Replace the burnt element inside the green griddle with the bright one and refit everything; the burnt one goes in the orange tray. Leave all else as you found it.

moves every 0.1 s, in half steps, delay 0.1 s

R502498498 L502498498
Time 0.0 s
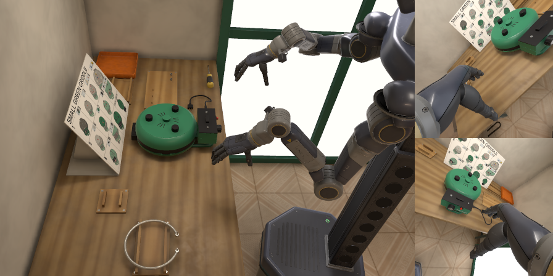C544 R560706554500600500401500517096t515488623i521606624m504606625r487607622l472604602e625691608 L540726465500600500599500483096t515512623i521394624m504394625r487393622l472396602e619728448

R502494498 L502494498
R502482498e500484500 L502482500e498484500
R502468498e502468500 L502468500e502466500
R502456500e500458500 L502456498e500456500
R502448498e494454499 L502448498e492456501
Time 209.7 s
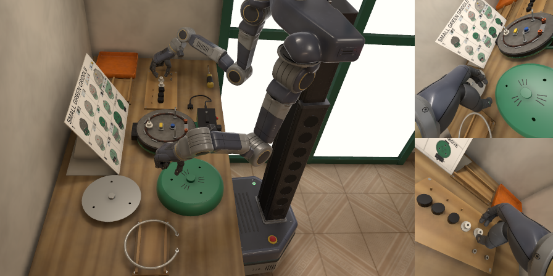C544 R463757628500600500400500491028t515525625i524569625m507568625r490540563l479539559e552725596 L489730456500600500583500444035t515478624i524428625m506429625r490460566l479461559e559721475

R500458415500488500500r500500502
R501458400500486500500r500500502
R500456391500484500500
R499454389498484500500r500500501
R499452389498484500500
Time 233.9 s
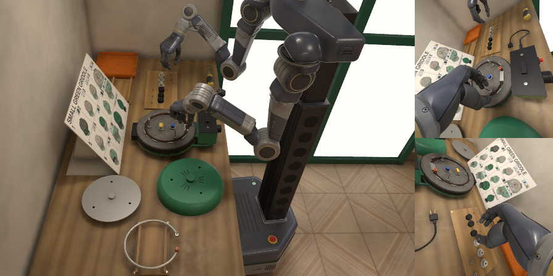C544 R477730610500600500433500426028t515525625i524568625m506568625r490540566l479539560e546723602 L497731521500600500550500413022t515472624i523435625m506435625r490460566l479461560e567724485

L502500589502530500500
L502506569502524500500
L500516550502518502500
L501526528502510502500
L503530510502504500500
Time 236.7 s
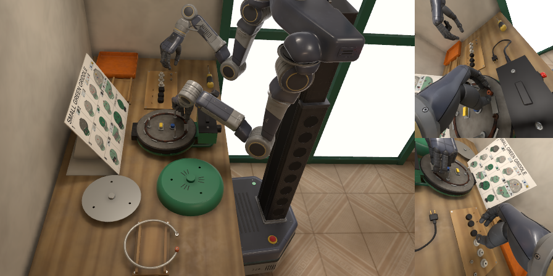C544 R477730610500600500433500426028t515525625i524568625m506568625r490540566l479539560e546723602 L497748542500600500527500404022t515472624i523435625m506435625r490460566l479461560e566724486

L502514498
hold
hold
Lt500496500i500503500m500504500
Lt500495500
Li500503500m500505500
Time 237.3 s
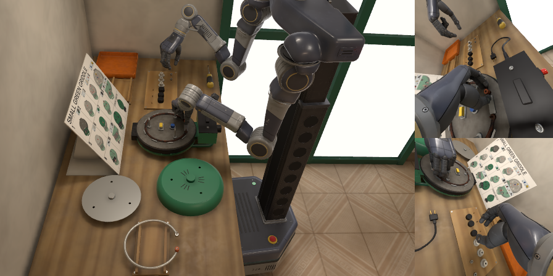C544 R477730610500600500433500426028t515525625i524568625m506568625r490540566l479539560e546723602 L497750542500600500527500404016t515469624i523437625m506438625r490460566l479461560e567724486

Lt500496500i500504500m500505500
Lt500496500m500505500
Lt500496500i500504500m500505500
Lt500501500i500504500m500505500
Li500504500m500505500
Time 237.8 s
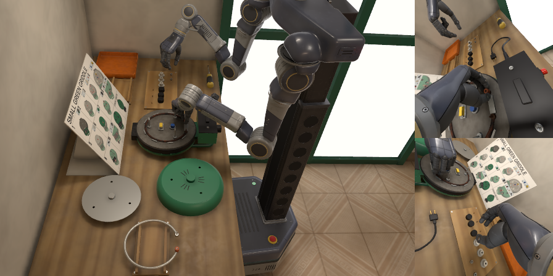C544 R477730610500600500433500426028t515525625i524568625m506568625r490540566l479539560e546723602 L497750541500600500527500404008t515466625i523442625m506444625r490460566l479461560e567724486

Li500504501m500501500
Li500504500
Li500505500
L502498498t501492498i500502498m500504498l500500499
L502488498t502487497i499503498m500506498r500500497l501500497
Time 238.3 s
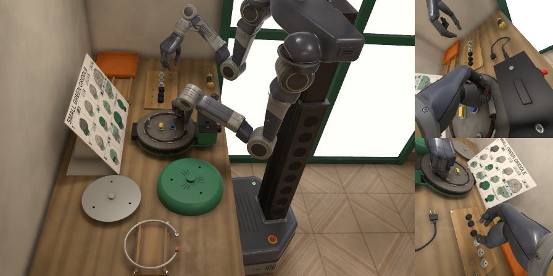C544 R477730610500600500433500426028t515525625i524568625m506568625r490540566l479539560e546723602 L497750542500600500527500404006t514468625i524447626m506447625r490460566l478461560e567724486

L502474498t501491498i499501499m500504499
L502460500t501492498i499504499r500500497l501499497
L502450500t501491497i499506498m499505497r500500497l501499497
L502438498m499506497
L502430496r500500497l500500498
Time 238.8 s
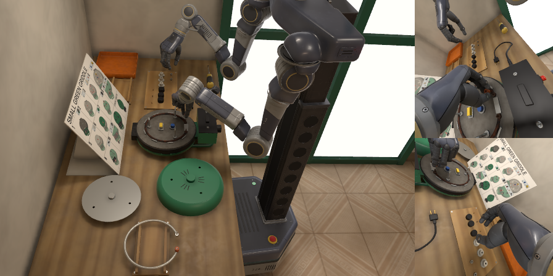C544 R477730610500600500433500426028t515525625i524568625m506568625r490540566l479539560e546723602 L497739542500600500527500404004t515465624i524446625m506448625r490460561l479460555e562723486

L502438484500496500500r500499497l500500498
L502454468500488500500t501490497l500500498
L502476450500480500500
L504494434500474500500r500499498l500499499
L504504414500468500500
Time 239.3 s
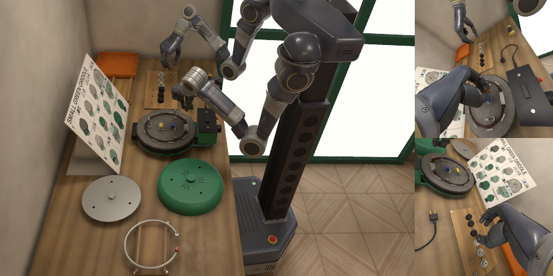C544 R477730610500600499433500426028t515525625i524568625m506568625r490540566l479539560e546723602 L497728531500600500540501408003t515466624i524446625m506448625r490459558l479460552e562723485

L503506400500462500500
L502506396498460500500r499499499l500499499
L502506394498460500500t501488496
L502508394500458500500t501487496i498506497m499506497r500499499
L502508394500458500500t501488496r500499499
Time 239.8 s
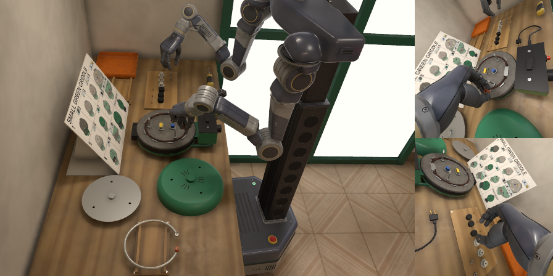C544 R477730610500600499433500426028t515525625i524568625m506568625r490540566l479539560e546723602 L497730502499600501572501431003t515465624i524446625m506448625r490458556l478458551e575725487

L502508394498460500500t501487496
L502510394498460500500t501489497i499506498
L502512396500458500500t501491498i499505499m500505498
L502514396500458500500
L502514396498458500500t501491497
